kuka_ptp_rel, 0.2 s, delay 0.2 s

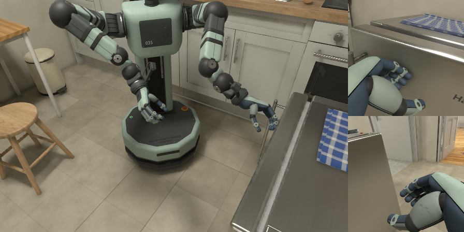R joints 126 28 40 120 17 44 33, 564 -57 775, 41 72 -56, 87 -50 0, 34, tips 12 16 105, 18 63 105, 3 63 105, -11 63 102. L joints 116 -2 23 66 58 12 89, 724 251 785, 84 -1 -54, -1 -100 0, 39, tips 12 -14 105, 18 -66 106, 3 -65 106, -10 -65 102. Torso joints 490. Camera 1231 -146 1337, -75 15 -65, 21 98 -3

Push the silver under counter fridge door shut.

R: GRIP(34.8)
L: PTP_REL {A1 3.37, A2 -0.89, A3 2.92, A4 8.08, A5 4.66, A6 0.97, A7 5.81}
L: GRIP(61.8)
L: SET_thumb({thumb_x 0.0, thumb_y 1.6, thumb_z 0.0})
L: SET_index({index_x -1.8, index_y 8.9, index_z 1.4})
L: SET_ring({ring_x 0.0, ring_y -1.0, ring_z 0.0})
